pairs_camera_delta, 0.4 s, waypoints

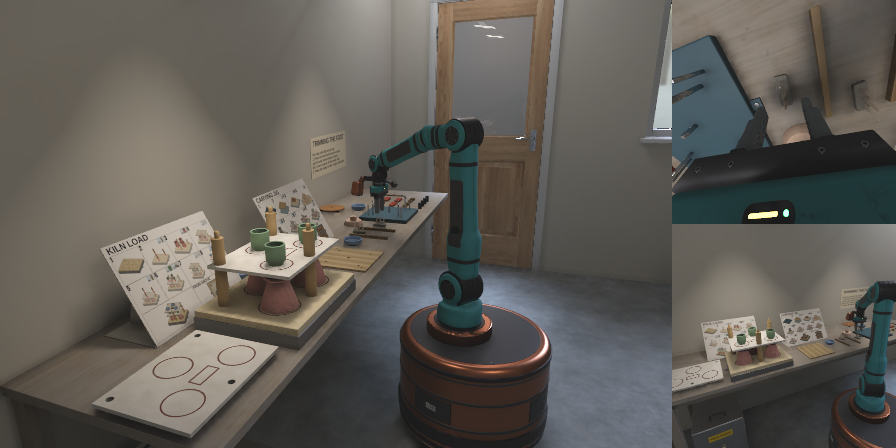R 210 -70 2292, 3 96 27, -46 25 -85, 48. Base. Camera 648, -3 -96 -27

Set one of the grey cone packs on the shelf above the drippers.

position x=+3 y=+67 z=+20 | base forward=+0 left=+0 turn_left=+0.0
